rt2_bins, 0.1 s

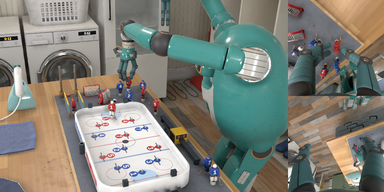R 310 -310 313, 1 0 -100, 0 100 0, 126, tips 0 -75 146, 12 74 147, -12 74 147. L 481 -144 77, 2 3 -100, -61 -79 -4, 25, tips 0 21 145, 12 -21 146, -12 -21 146. Base. Camera 441 1407 718, -2 -90 -43, -100 2 1

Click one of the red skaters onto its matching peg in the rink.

0 128 128 128 128 128 128 0 128 128 128 128 128 128 128 128 128 128 128 126 128 128 128 220 128 128 128 128 128 128 128 128 128 128 128 128
